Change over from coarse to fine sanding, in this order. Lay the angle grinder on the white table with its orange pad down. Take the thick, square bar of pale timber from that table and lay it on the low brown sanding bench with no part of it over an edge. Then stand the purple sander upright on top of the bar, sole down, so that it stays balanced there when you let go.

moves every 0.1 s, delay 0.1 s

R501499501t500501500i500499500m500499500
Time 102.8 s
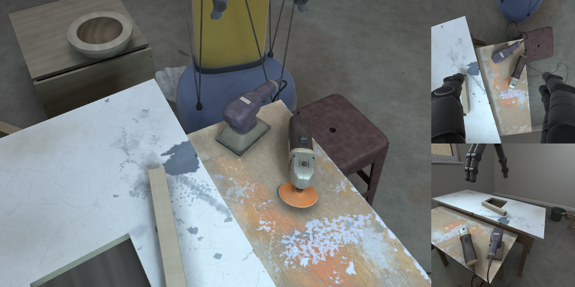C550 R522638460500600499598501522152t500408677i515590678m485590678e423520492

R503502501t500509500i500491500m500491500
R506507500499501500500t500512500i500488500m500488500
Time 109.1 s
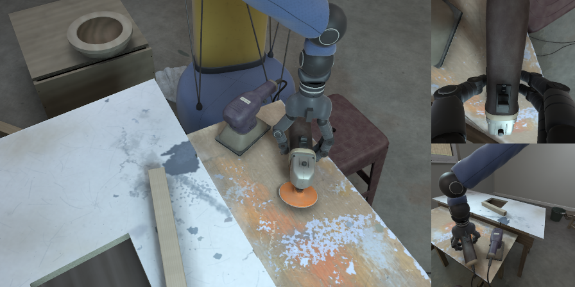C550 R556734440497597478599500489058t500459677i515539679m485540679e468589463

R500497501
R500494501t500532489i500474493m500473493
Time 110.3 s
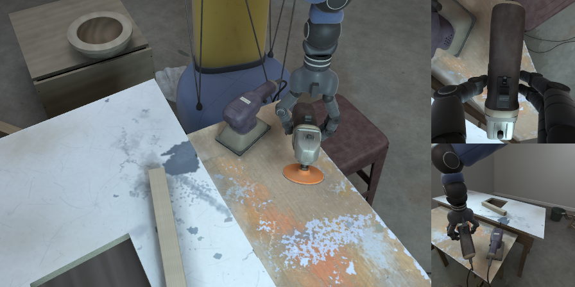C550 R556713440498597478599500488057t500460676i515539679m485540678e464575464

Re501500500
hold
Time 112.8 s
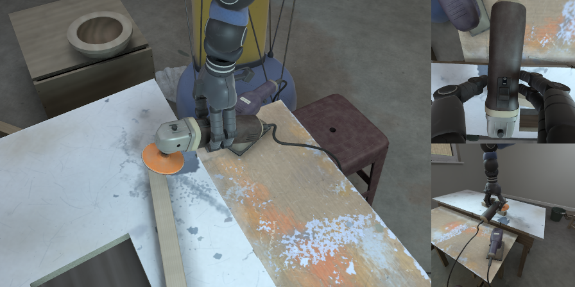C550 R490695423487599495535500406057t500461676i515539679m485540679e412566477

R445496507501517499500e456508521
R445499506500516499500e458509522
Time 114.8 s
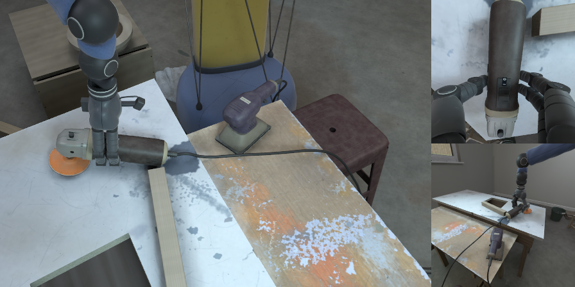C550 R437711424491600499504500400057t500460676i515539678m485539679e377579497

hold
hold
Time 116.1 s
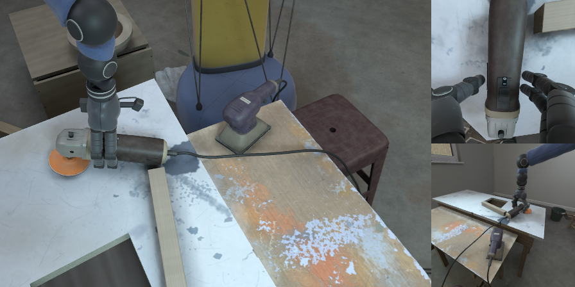C550 R436711425490600500504500400078t500449676i515549678m485550679e377579497

R503471500e501487501
R505460500i500501500e498484504
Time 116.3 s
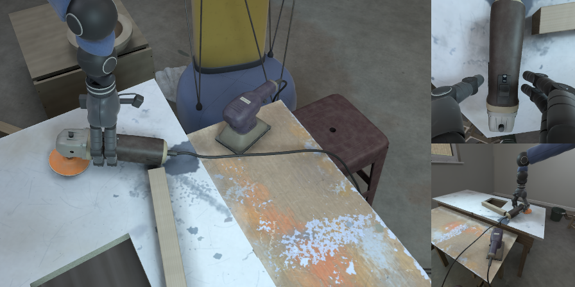C550 R436706424491600499504500400079t500449676i515550678m485550679e377576498

R506457500500499500500e500484503
R507461498500497500500
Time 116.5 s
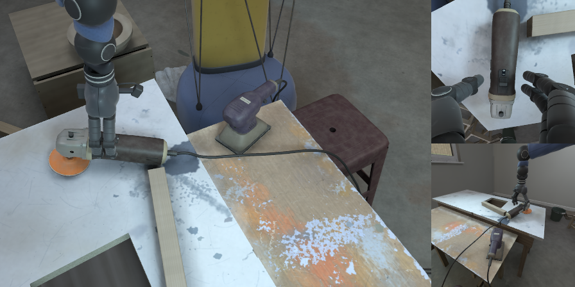C550 R438697424491600499505499400079t500449676i515550678m485550679e376572499

R508472494501493500500
R509484491501490500500
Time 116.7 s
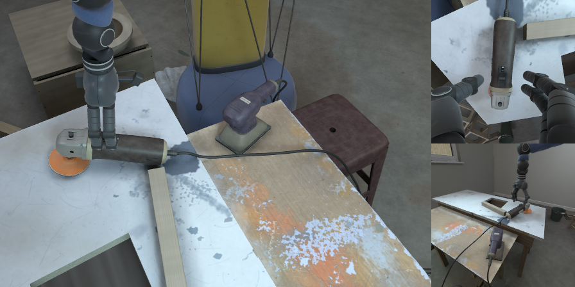C550 R439691423491600499509500400079t500449676i515550678m485550679e377570499

R511494486500486499500
R513499483500483499500
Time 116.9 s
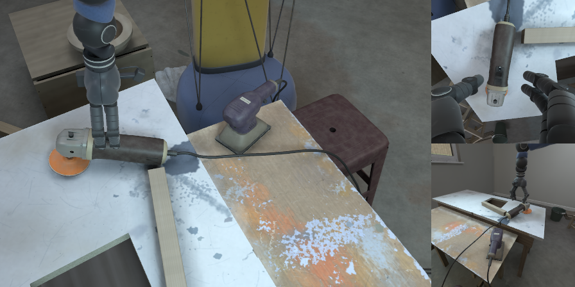C550 R441689420492600498519500402079t500449676i515550678m485550679e379569498

R514502482500482499500
R514502482500481499500e518498486
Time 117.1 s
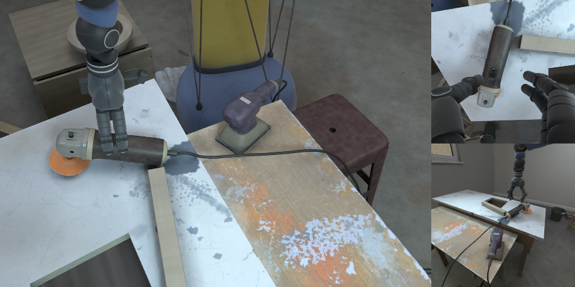C550 R444690416493600498532500405079t500449676i515550678m485550679e382569495

R514502482500481499500
R514501481500481499500
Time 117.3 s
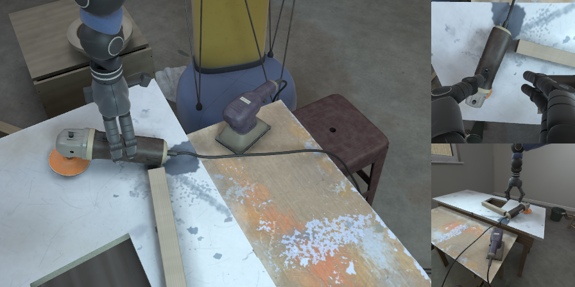C550 R447691412494600497545500411079t500449676i515550678m485550679e386568492

R513502481500481499500
R513502481500481499500
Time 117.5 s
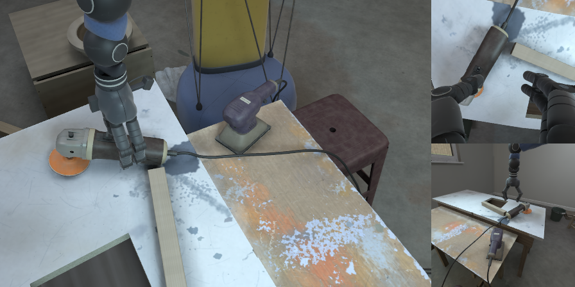C550 R450691408495600497557500418079t500449676i515550678m485550679e390568490

R513502482500481499500
R514502481500481499500e520500487
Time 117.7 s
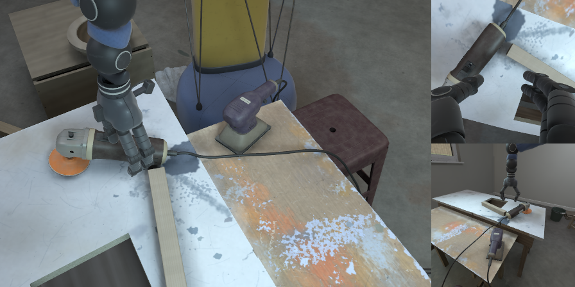C550 R452692403496600497568501427079t500449676i515550678m485550679e393568487

R514502481500481499500e523498486
R514501481500481499500e522500487
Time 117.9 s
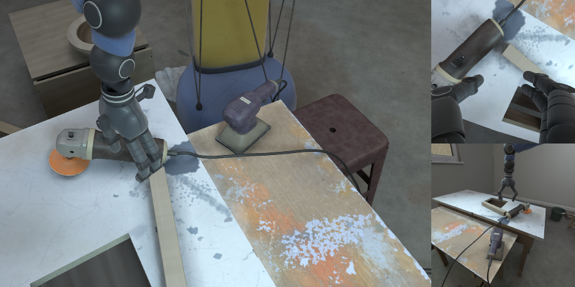C550 R455693399497600497578500437079t500449676i515550678m485550679e398567484

R513502481500481499500e520508487
R514502481500481499500e518516487
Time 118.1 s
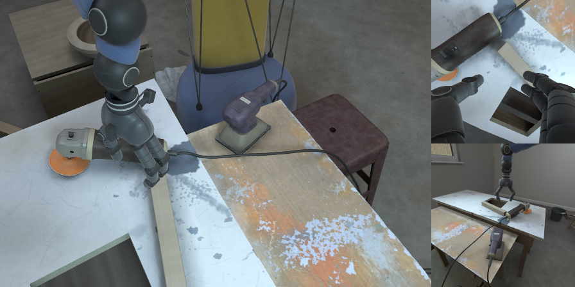C550 R458694395498600497586500449079t500449676i515550678m485550679e402567482

R513502481500481500500e520514487
R513502482500481500500
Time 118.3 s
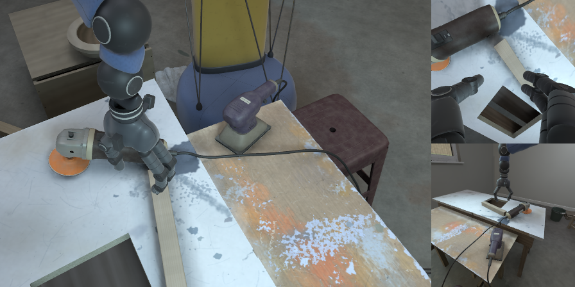C550 R461694390499600497592500462079t500449676i515550678m485550679e406570479

R514502482501481500500
R514502481501481500500
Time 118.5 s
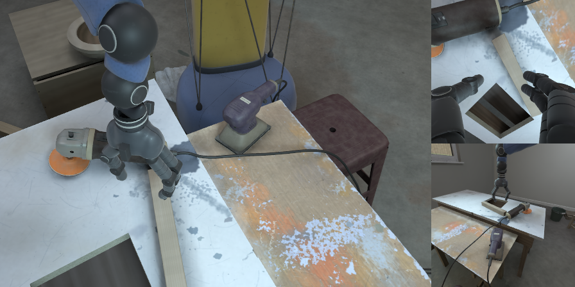C550 R464695386499600498597500475079t500449676i515550678m485550679e412570477

R514501480500481499500
R513501481500481499500e527514487
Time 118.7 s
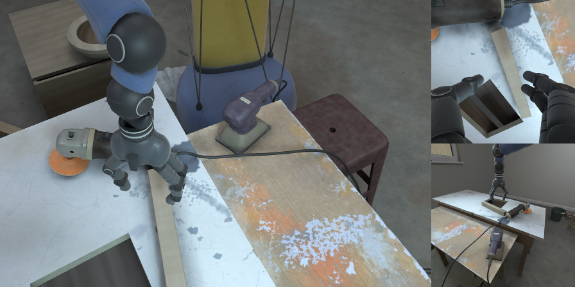C550 R467696382500600499599500490079t500449676i515550678m485550679e417571474

R513503483500481500500e527515488
R513506484500483500500e529515488
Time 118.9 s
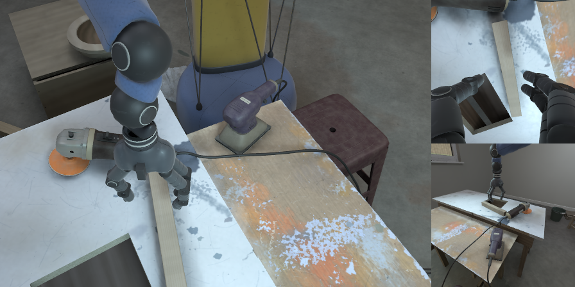C550 R469697378500600500600500504079t500449676i515550678m485550679e423574472

R511509485500485500500e529514489
R509515489500488500500
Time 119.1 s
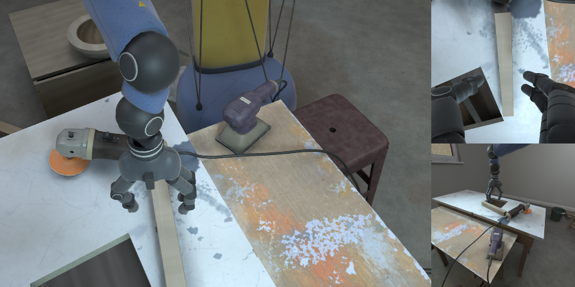C550 R472699374501600500599499515079t500449676i515550678m485550679e428576470

R505522494500493501500e519525492
R503525497500496500500e511529494
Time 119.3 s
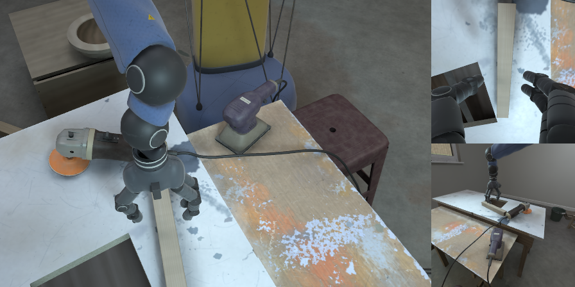C550 R473703372500600500598500521079t500449676i515550678m485550679e432579468

R501520500e506523496
R501511501e504515497
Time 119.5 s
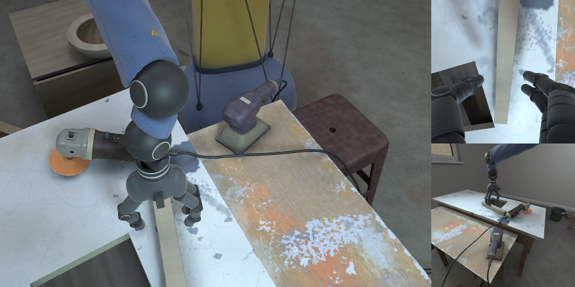C550 R473709372501600501597499523079t500449676i515550678m485550679e433584468

R501503501499500501500
hold
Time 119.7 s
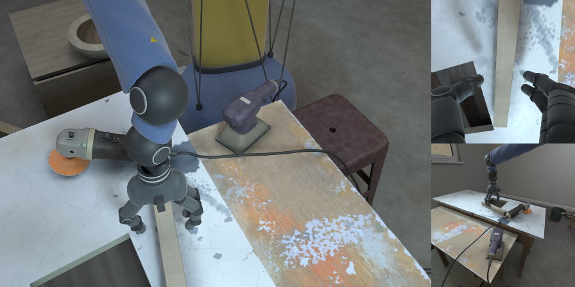C550 R473710372500600500597500523079t500449676i515550678m485550679e433585467

hold
hold
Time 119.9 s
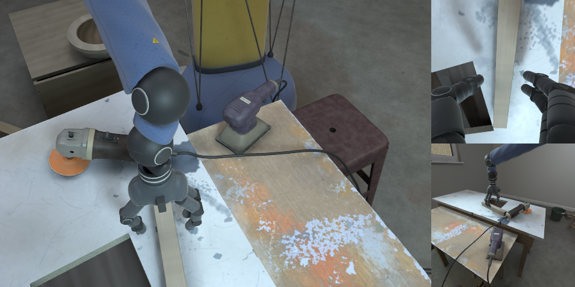C550 R473710372500600500597500523079t500449676i515550678m485550679e433585467

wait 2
R500498502
hold
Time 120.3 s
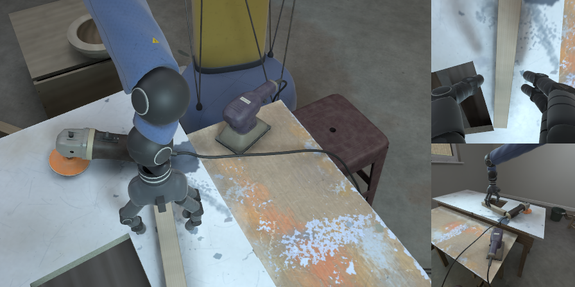C550 R473710372500600500597500523079t500449676i515550678m485550679e433585467

hold
hold
R501502501
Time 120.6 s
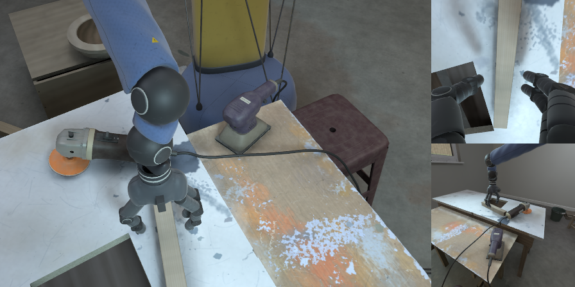C550 R473710372500600500597500523079t500449676i515550678m485550679e433585467

R501508501
R502515501
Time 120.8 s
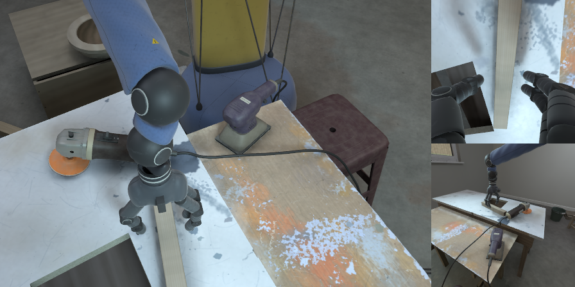C550 R473712372500600500597500523079t500449676i515550678m485550679e433586467

R502518501500501500500
R502514501
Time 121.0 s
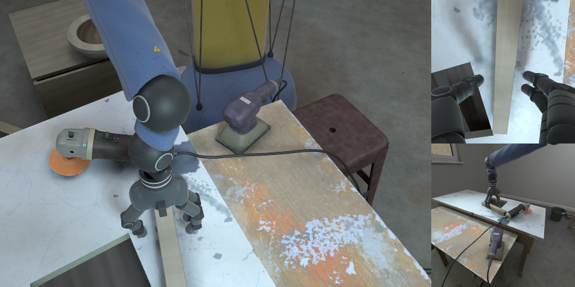C550 R474716372500600501597500523079t500449676i515550678m485550679e435589467

R501508501
R501502501
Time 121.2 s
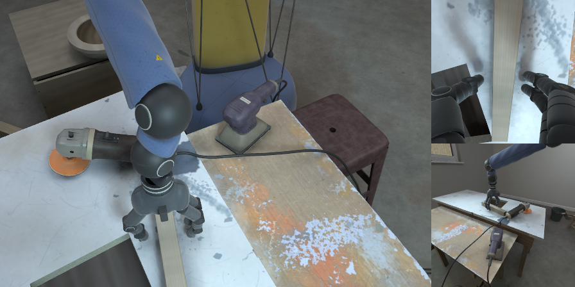C550 R474719372500600501597500522079t500449676i515550678m485550679e435591467

R501500501499500500500
hold
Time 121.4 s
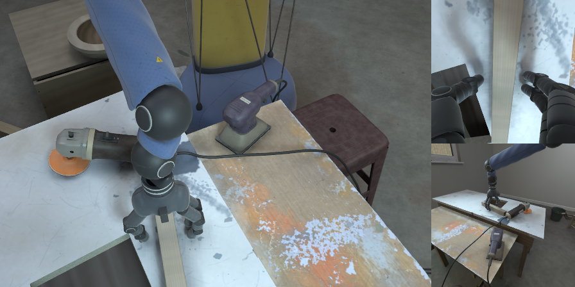C550 R474719372500600500597500522079t500449676i515550678m485550679e435591467

hold
Rt500504501i500496500m500496500
Rt500512501i500488500m500488500
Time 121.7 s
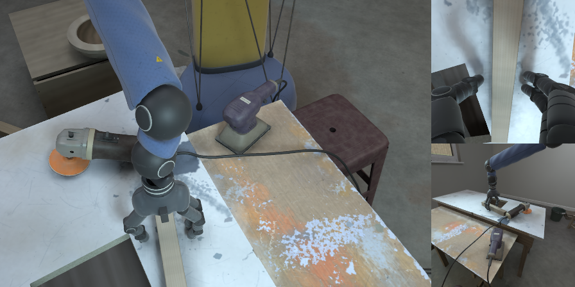C550 R474719371500600500597500522079t500449676i515550678m485550679e435591467

Ri500488500
Rt500512500i500488500m500488500
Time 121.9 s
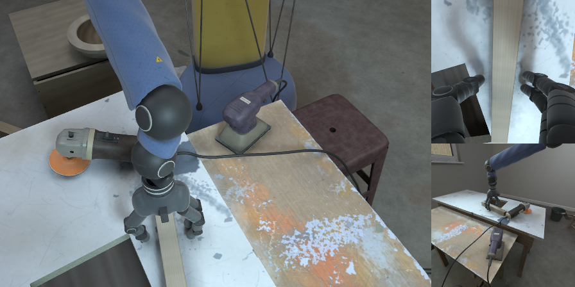C550 R474719371500600500597500522066t500455677i515544678m485544679e435591467

Rt500513500i500488500m500487500
Rt500513500i500488500m500487500
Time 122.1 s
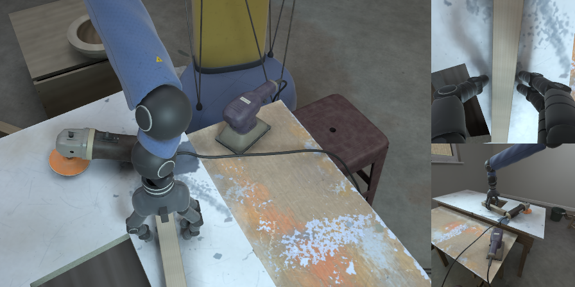C550 R474719371500600500597500522053t500462677i515537678m485538679e435591467

Rt500513500i500488500m500487500
Rt500502499i500493500m500497499
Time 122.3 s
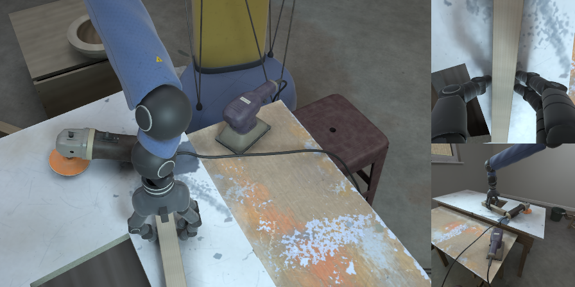C550 R474719371500600500597500522038t500470677i515530678m485530679e435591467

Rt500508496i500495498m500494497
Rt500520492i500487495m500485494
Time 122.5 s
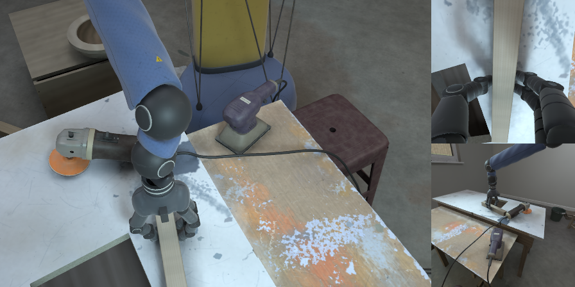C550 R474719371500600500597500522037t500469678i515529679m485529679e435591467

Rt500531487i500479492m500477492
Rt500531487i500479492
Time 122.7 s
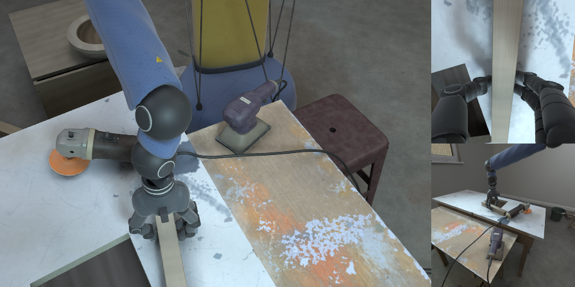C550 R474719371500600500597500522035t500471676i515528678m485528678e435591467

R500496502t500531487i500478492m500476492
R500492502
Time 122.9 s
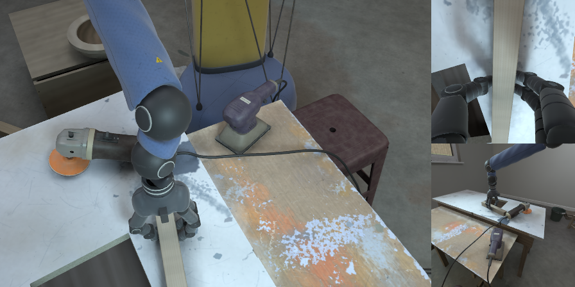C550 R474719371500600500597500522034t500472676i515528678m485528678e435591467

R501487501i500477492
R501479501
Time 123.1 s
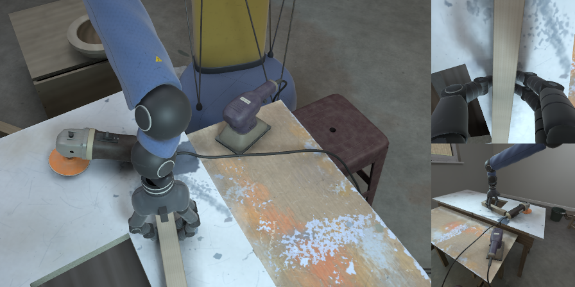C550 R474718372500600500597500522034t500472676i515528678m485528678e434590467

R501472501
R500473501
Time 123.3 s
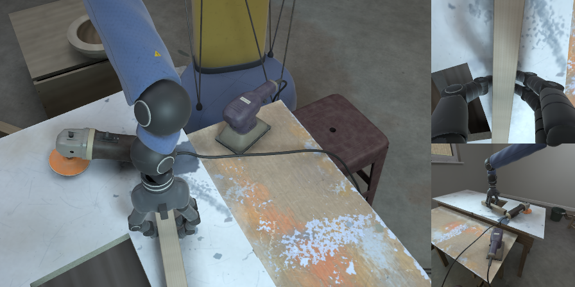C550 R474714371500600500598500522034t500472676i515528678m485528678e433587467

R501481501
R500490501
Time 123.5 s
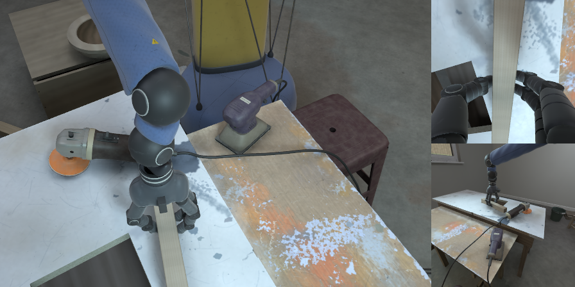C550 R474709372500600500597500522034t500472676i515528678m485528678e432585468

R500495501
hold
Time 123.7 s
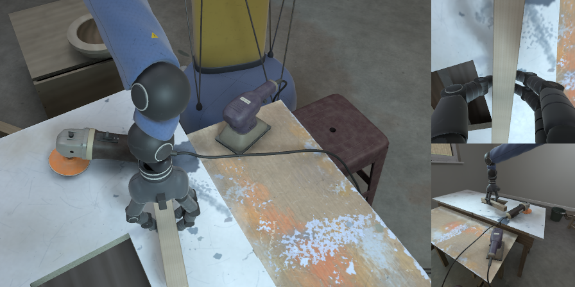C550 R474708372500600500597500522034t500472676i515528678m485528678e432584468

hold
R506497503
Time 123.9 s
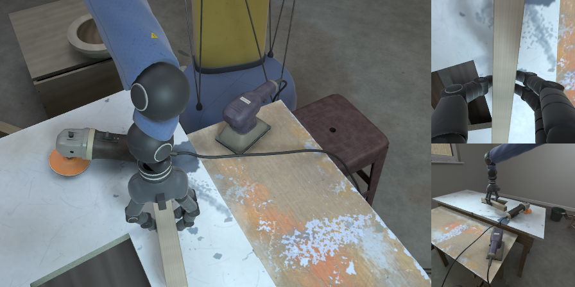C550 R474708371500600500598500522034t500472676i515528678m485528678e432584468

R512497504500499500500
R523496505500498500500e516502496
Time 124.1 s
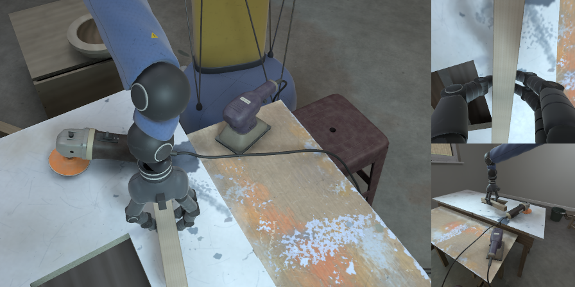C550 R475708372500600500597500522034t500472676i515528678m485528678e433584467

R532496506500497500500e520501495
R544495508500496500500e526501494
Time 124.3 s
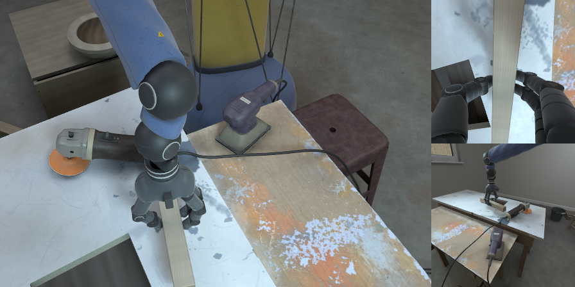C550 R481708373500600500597500524034t500472676i515528678m485528678e436584467

R550494509500496500500e529502493
R554495510500495500500e533504493
